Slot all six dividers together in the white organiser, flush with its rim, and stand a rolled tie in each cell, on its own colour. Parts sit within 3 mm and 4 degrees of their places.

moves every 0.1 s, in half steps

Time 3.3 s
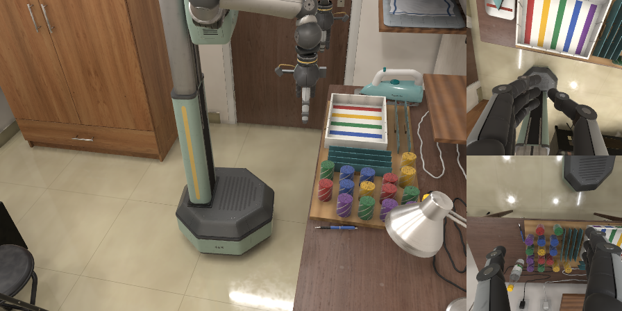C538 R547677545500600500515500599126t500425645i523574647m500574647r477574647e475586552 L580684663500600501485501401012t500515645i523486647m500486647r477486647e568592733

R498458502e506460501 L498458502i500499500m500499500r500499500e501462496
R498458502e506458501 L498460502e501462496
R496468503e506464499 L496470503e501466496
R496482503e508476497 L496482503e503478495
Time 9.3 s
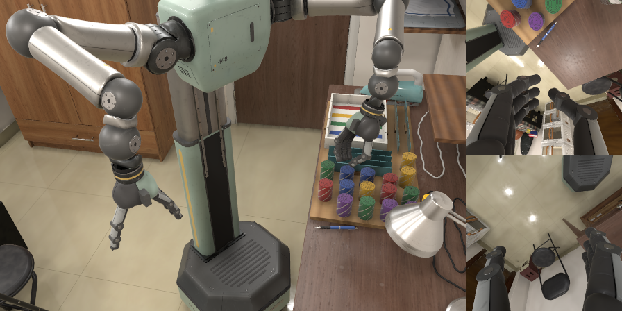C538 R440669415500600500577500564126t500425645i523574647m500574647r477574647e391576468 L573697495467594488558510419013t500516645i523485647m500485647r477485647e612612575

L572556567522408523500
L573558577526406522500
L573558585528406522500
L570560596530404519500
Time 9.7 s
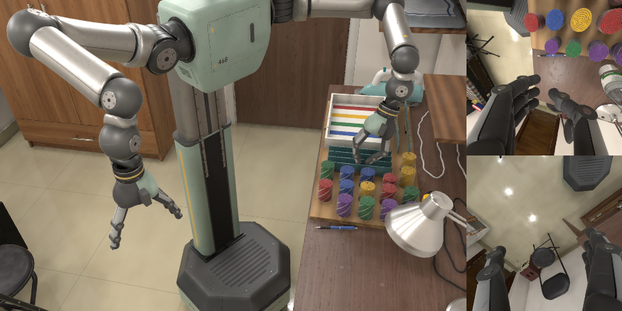C538 R440669415500600500577500564126t500425645i523574647m500574647r477574647e391577469 L589709510463591481592533479013t500516645i523485647m500485647r477485647e617622596

L570560608530402519500
L567556615530404519500
L564552621531404517500
L560548628531404515500
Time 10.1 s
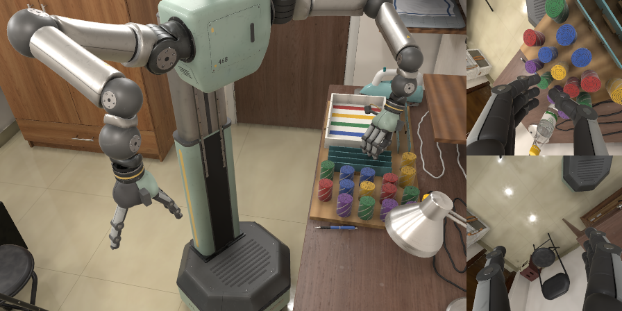C538 R440669416500600500577500564126t500425645i523574647m500574647r477574647e391577469 L604722535466591476574541554013t500516645i523485647m500485647r477485647e615628620

L555542635531406515500
L551536640531408513500
L548530642530410511500
L542522643528412508500
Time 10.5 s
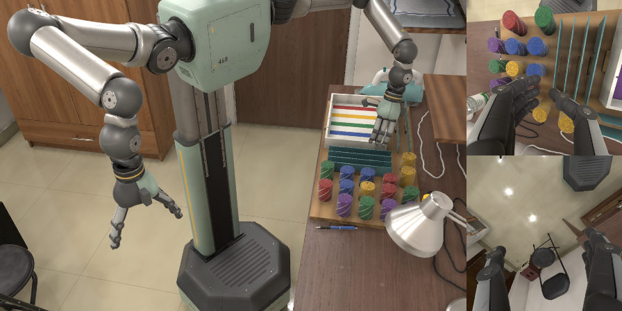C538 R440669416500600500577500564126t500425645i523574647m500574647r477574647e391577468 L616730565474594476516528595013t500516645i523485647m500485647r477485647e608626642

L538514644527414506500
L531506637525420504500
L528500635523424502500
L523494628522430500500
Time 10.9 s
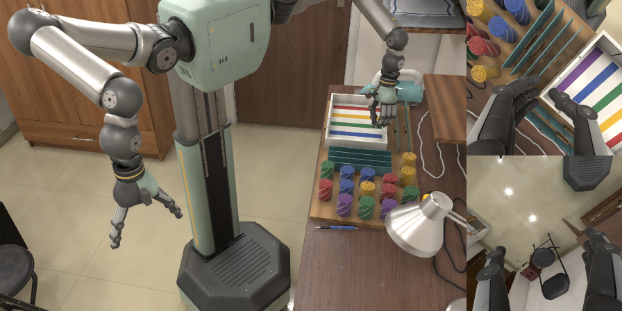C538 R440668416500600500577500564126t500425645i523574647m500574647r477574647e391577468 L624733595484597482456510589013t500516645i523485647m500485647r477485647e599618657

L518488623520434499500e462456541
L514484611518440497500
L513480601517446495500
L511478593515450495500e470464525
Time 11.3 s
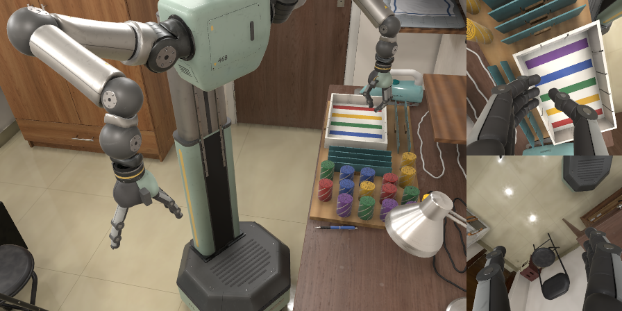C538 R440669416500600500577500564126t500425645i523574647m500574647r477574647e391576468 L628730620493599491420500560013t500516645i523485647m500485647r477485647e591610666

L507478582512456496500e475464518
L505478570511464494500e476470516
L505480556509470494500e480476513
L502484546508476497500e485480509
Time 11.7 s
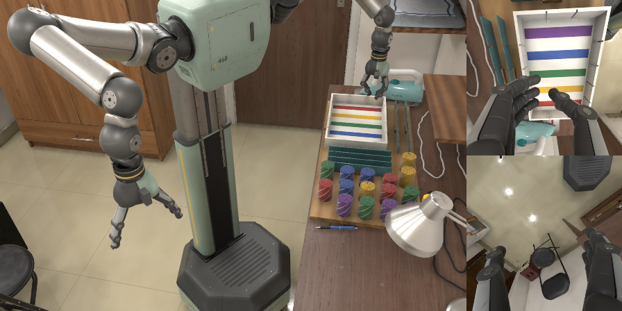C538 R440668416500600500577500564126t500425645i523574647m500574647r477574647e391576468 L629725636498600497406499535013t500516645i523485647m500485647r477485647e586603670

L502486534506482497500e489484506
L502492522504490497500e494492503
L500496510
L499498504500498500500
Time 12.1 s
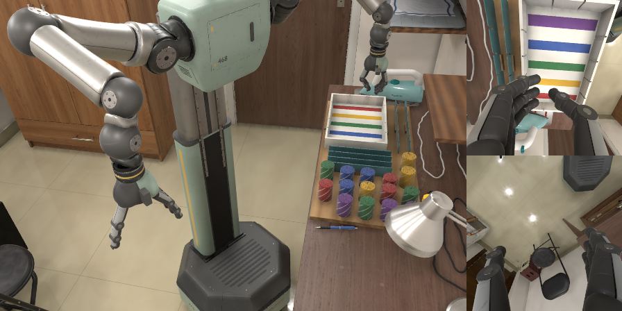C538 R440668416500600500577500564126t500425645i523574647m500574647r477574647e391576468 L630723641500600500404500527013t500516645i523485647m500485647r477485647e584600671

hold
hold
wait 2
L496498499
hold
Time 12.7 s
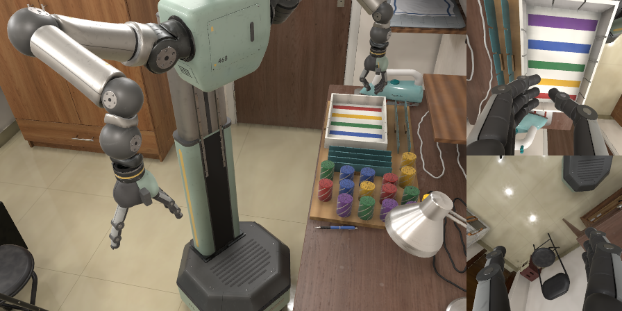C538 R440669416500600500577500564126t500425645i523574647m500574647r477574647e391576468 L630723641500600500403500526013t500516645i523485647m500485647r477485647e584600671

hold
hold
L512492496500500498500
L531488491499500496500
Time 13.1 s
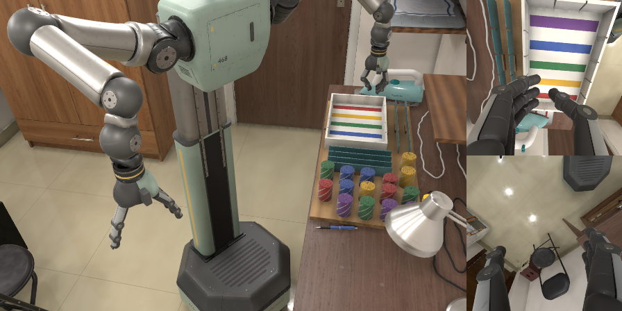C538 R440668416500600500577500564126t500425645i523574647m500574647r477574647e391576468 L632722640501600500403501526013t500516645i523485647m500485647r477485647e584600671

L558490484499500492500
L580496479498500490500
L585510476498500490500
L583528476498500490500
